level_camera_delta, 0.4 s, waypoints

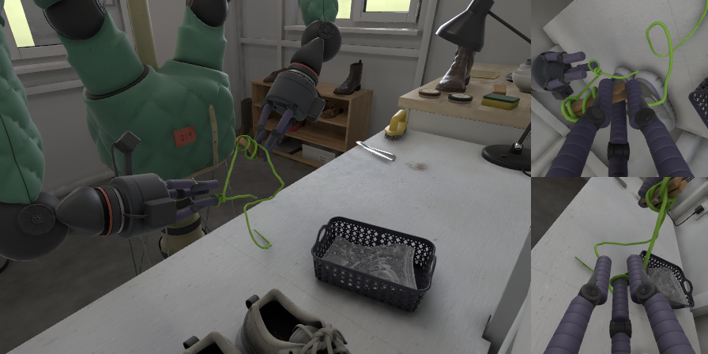R -100 272 466, 67 25 70, 42 -91 -7, 18. L -11 238 551, -48 71 -52, 48 71 52, 14. Camera 440, -1 47 89, 100 2 0

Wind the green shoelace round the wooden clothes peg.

R491509489521500480500 L500500500500500500486
